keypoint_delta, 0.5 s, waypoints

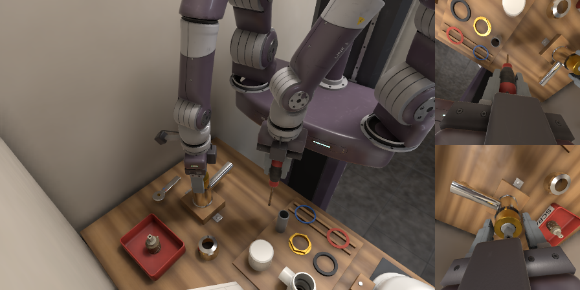R -64 596 463, 0 100 -1, -7 -1 -100, 57. L 124 520 427, 0 100 0, -94 0 34, 29. Base. Camera 725, -2 71 70, 100 3 0

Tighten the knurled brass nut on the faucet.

R501500500505500479492501521 L500500500528500491473500510 B501500500
